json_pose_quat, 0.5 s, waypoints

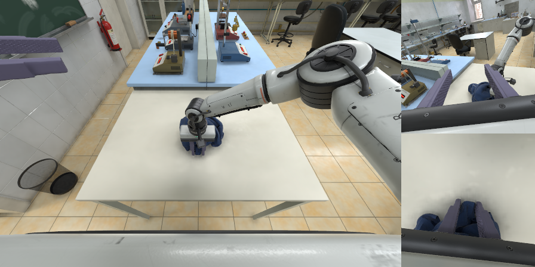R 460 11 812, 0 0 -100, 0 100 0, 35. L 422 281 1247, 56 -81 -18, -83 -56 -9, 76. Base. Head 0 52. Camera 145 0 1355, 62 0 -79, 0 -100 0
{"right": {"position": [0.460, 0.011, 0.812], "rotation": [0.000, 0.001, 1.000, 0.000], "gripper": 0.035}, "left": {"position": [0.422, 0.281, 1.247], "rotation": [0.273, 0.663, -0.384, 0.581], "gripper": 0.076}, "base": [0.000, 0.000, 0.000], "head": [0.000, 0.908]}

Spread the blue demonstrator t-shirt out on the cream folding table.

{"right": {"position": [0.460, 0.010, 0.811], "rotation": [0.000, 0.002, 1.000, 0.000], "gripper": 0.026}, "left": {"position": [0.422, 0.280, 1.247]}, "head": [-0.001, 0.907]}
